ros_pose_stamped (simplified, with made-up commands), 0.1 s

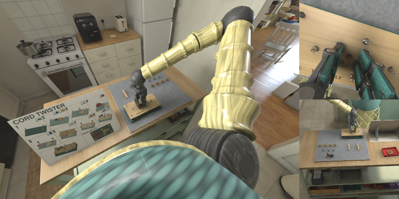R 533 -274 986, 0 0 -100, -9 -100 0, 32. Base. Head -36 50. Camera 113 -47 1593, 52 -38 -76, -59 -81 0
pose: {position: {x: 0.5331, y: -0.2742, z: 0.9864}, orientation: {x: -0.999, y: 0.047, z: 0.001, w: 0.002}}
gripper: {position: 0.0317}
base: {forward: 0.0000, left: 0.0000, turn_left: 0.000}
head: {pan: -0.629, tilt: 0.868}

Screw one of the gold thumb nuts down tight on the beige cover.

pose: {position: {x: 0.5326, y: -0.2743, z: 0.9970}, orientation: {x: -0.999, y: 0.047, z: 0.001, w: 0.002}}
